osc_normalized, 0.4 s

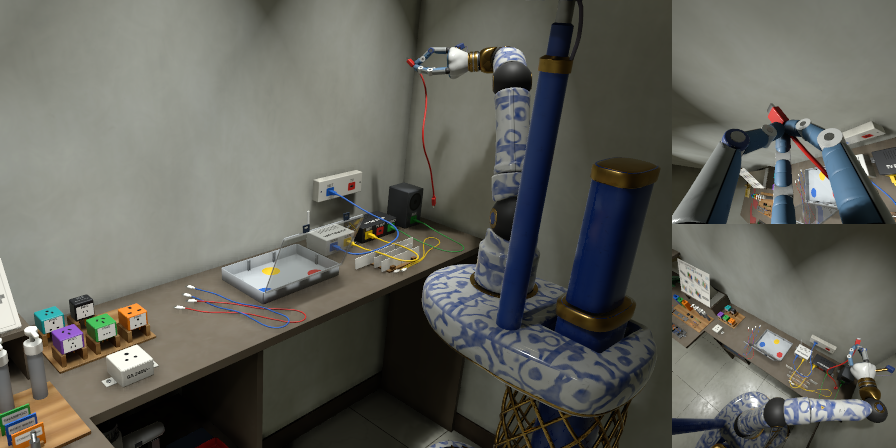R 614 -232 1362, 83 53 -16, -16 -5 -99, 1, tips 0 -8 146, 10 4 147, -7 3 148. Base. Camera -652 1164 1556, 70 -61 -36, -64 -77 5

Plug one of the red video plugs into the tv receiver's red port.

[0.190, -0.013, -0.158, 0.061, 0.061, -0.153, 0.99, 0.000, 0.000, 0.000, 0.000, 0.000, 0.000, 0.000, 0.000, 0.000, 0.000, 0.000, 0.000]
